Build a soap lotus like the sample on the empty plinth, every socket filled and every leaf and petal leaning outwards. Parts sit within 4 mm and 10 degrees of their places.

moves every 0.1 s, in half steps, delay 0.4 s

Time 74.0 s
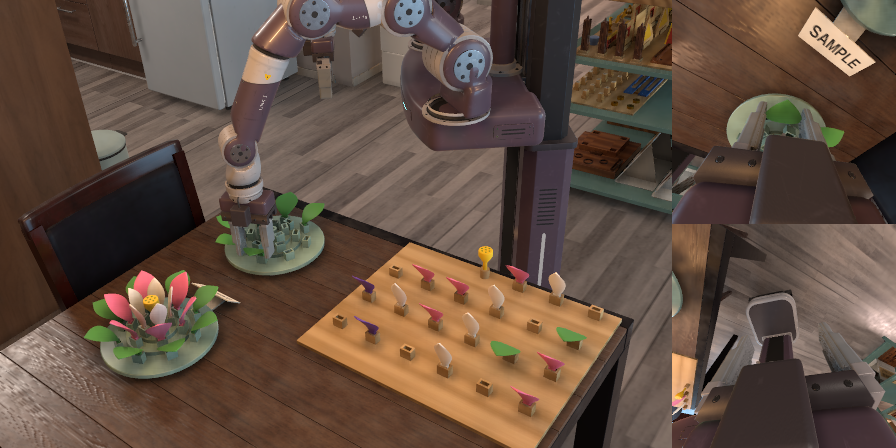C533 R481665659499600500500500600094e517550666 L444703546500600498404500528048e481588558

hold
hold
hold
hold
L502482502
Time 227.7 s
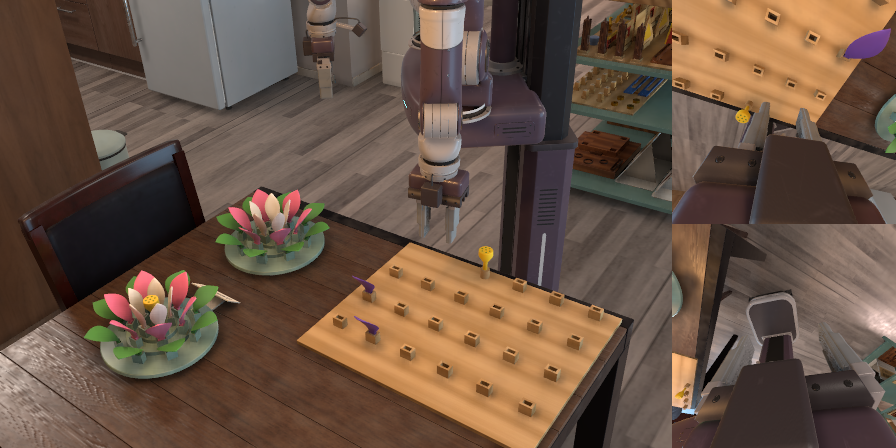C533 R481665659499600500500500600094e518550666 L541686527498600500415498552040e541560541

L512516499
L502504498
hold
hold
hold
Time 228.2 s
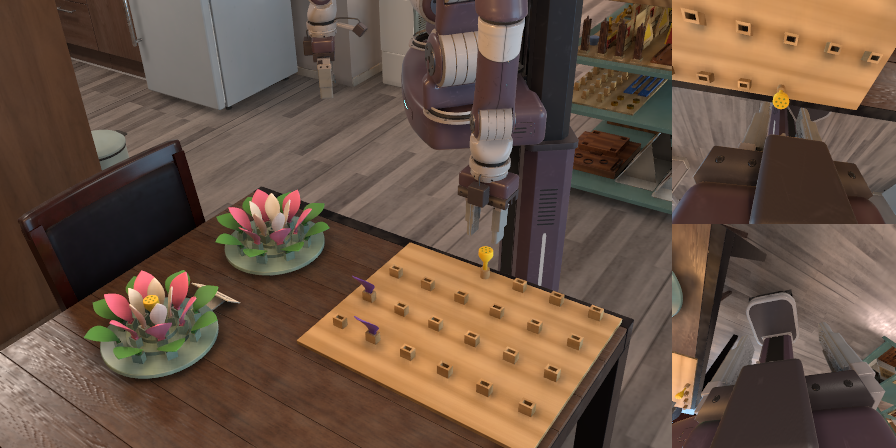C533 R481665659499600500500500600094e517550666 L554692531499600501421499561040e554565536

L500500500
hold
L502508500498500500500
L504524498496500500500e506524480
L504536498e509536469
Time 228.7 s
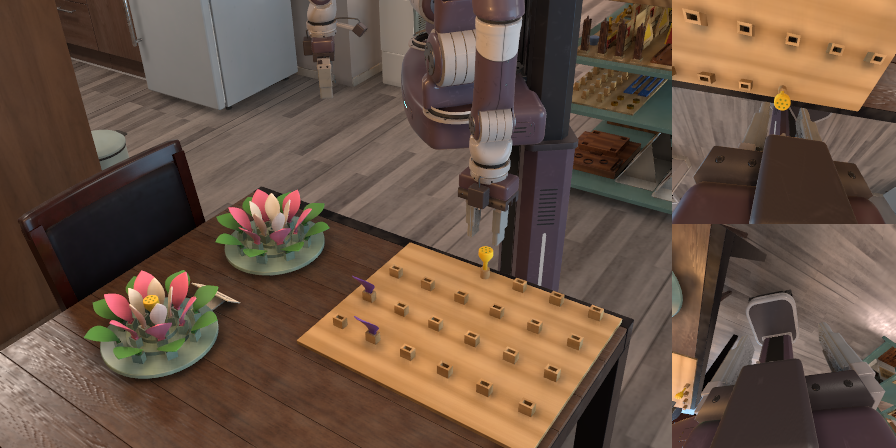C533 R481665659499600500500500600094e517550666 L554692531500600500421500561040e554565537

Re498500500 L502538498498500500500e507538469
L500528500e504528478
Le501514492
hold
hold
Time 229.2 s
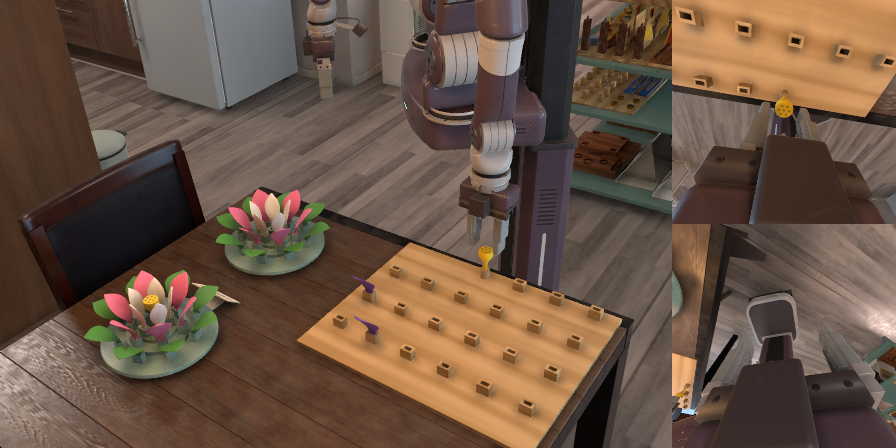C533 R481665659499600500500500600094e518550666 L555700531500600499421501561040e555572532

L500498502500500500460
hold
hold
hold
hold
